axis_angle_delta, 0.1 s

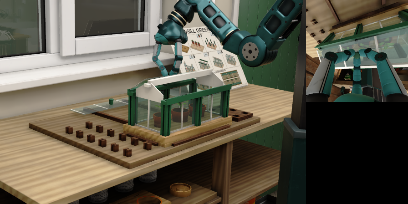R 270 393 1088, -30 0 -95, 0 -100 0, 10, tips 0 -15 152, 12 7 152, -10 6 151. Base. Camera -1211 400 1380, 97 3 -25, 4 -100 3

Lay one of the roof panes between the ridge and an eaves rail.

position: 0.1 0.1 -0.4; rotation: -0.44 -0.74 0.50 0.1; gripper: 0.0; thumb: 0.0 1.7 -0.9; index: -1.8 -1.4 -1.3; middle: 1.5 -1.1 -1.0
base: 0.0 0.0 0.0
